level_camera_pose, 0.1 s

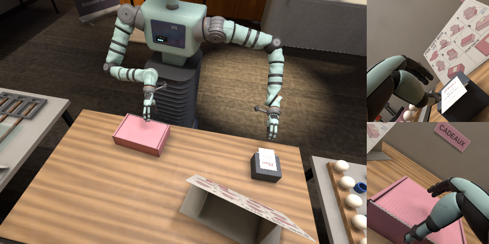R -138 775 662, 16 93 -34, -30 -28 -91, 81, tips 13 -10 103, 18 88 105, 3 89 106. L 452 769 535, -11 74 -67, 16 67 72, 28, tips 12 -19 104, 18 -59 105, 3 -60 105. Base. Camera 1689, 3 78 62, 100 -4 0
R466694416516593466470472409081t500500500i500500500m500500500 L613692384489574433516567572028t500500500i500500500m500500500 B500500500

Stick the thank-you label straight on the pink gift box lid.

L614694383489574434513567573028
